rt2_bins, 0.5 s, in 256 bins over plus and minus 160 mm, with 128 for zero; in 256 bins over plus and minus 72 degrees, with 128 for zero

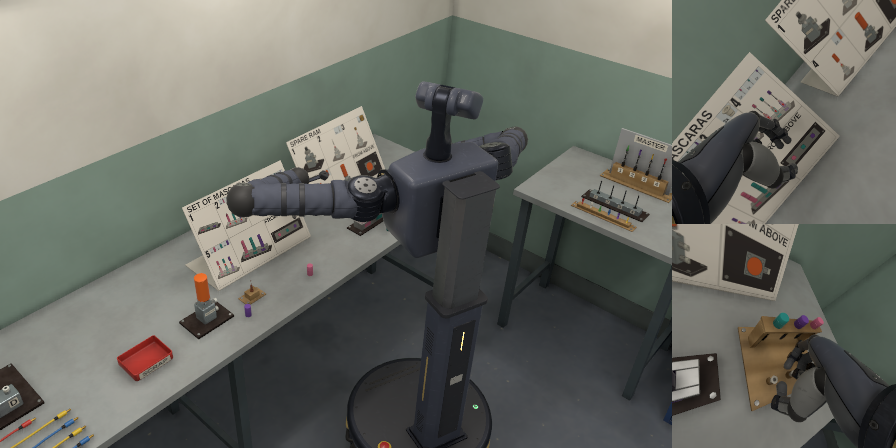R 544 -277 47, -4 2 -100, 92 -38 -5, 11, tips 18 29 106, 18 65 108, 6 43 74, -10 40 66, -22 39 60. L 468 280 170, 0 -1 -100, -100 0 0, 31, tips 15 -24 125, 24 -70 125, 7 -70 125, -10 -41 66, -22 -39 60. Base. Camera -1287 996 1494, 72 -36 -59, -45 -89 0

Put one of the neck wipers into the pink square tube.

0 128 127 122 128 127 128 227 128 128 128 128 128 128 128 128 128 128 128 128 128 128 128 128 128 128 128 128 128 173 128 128 128 128 128 128 128 128 128 128 128 128 128 128 128 128 128 128
